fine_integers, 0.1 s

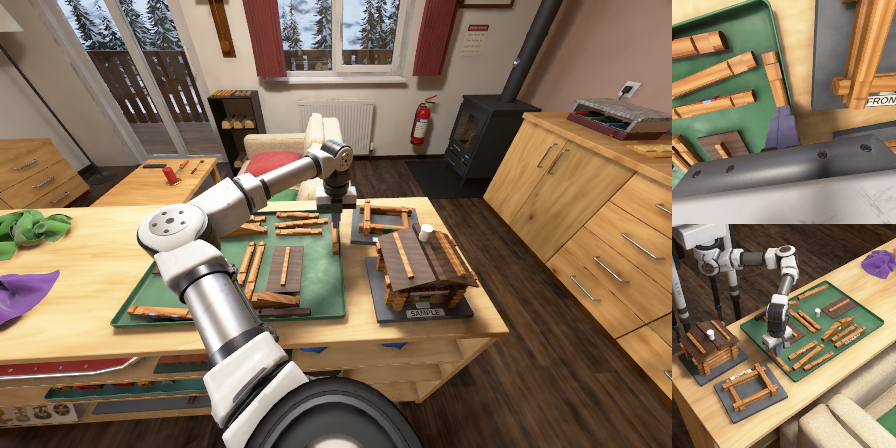R 771 -10 65, 0 0 -100, 3 -100 0, 0. Base. Camera 254 -1 529, 74 -1 -67, -2 -100 0
77071,-970,6483,-31411,-499,-57,0,0,0,0

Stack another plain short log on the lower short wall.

76876,-645,6083,-31389,-506,-20,0,-5,4,0
